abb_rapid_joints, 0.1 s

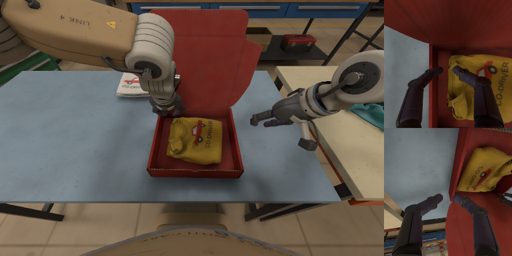R joints 129 42 -104 140 -69 -1 99, 370 -203 161, 41 18 -89, -5 98 18, 20, tips 0 -18 146, 0 18 146. L joints 116 -1 -113 93 -70 -2 -86, 471 80 95, 41 5 -91, 2 -100 -5, 19, tips 0 18 146, 0 -17 147. Torso joints 422. Base. Head 0 52. Camera 104 -1 484, 61 0 -79, 0 -100 0
T_ROB_R: MoveAbsJ [128.8,41.6,-104.2,140.1,-69.0,-0.8,99.1], vmax, fine, tool0;
T_ROB_R: g_MoveTo 19.6;
T_ROB_R: Set_thumb [0.0,-18.4,146.1];
T_ROB_R: Set_index [0.0,17.8,146.4];
T_ROB_L: MoveAbsJ [116.2,-1.0,-112.9,93.0,-70.2,-1.7,-86.1], vmax, fine, tool0;
T_ROB_L: g_MoveTo 18.9;
T_ROB_L: Set_thumb [0.0,18.1,145.9];
T_ROB_L: Set_index [0.0,-17.3,146.7];
Set_torso [421.8];
Set_base [0.0,0.0,0.0];
Set_head [-0.1,52.0];

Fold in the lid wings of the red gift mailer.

T_ROB_R: MoveAbsJ [128.9,43.7,-104.6,140.4,-69.9,-1.1,97.4], vmax, fine, tool0;
T_ROB_R: g_MoveTo 19.7;
T_ROB_R: Set_index [0.0,17.9,146.4];
T_ROB_L: MoveAbsJ [116.5,-0.8,-112.7,93.4,-70.4,-1.5,-86.0], vmax, fine, tool0;
T_ROB_L: g_MoveTo 19.0;
T_ROB_L: Set_index [0.0,-17.3,146.9];
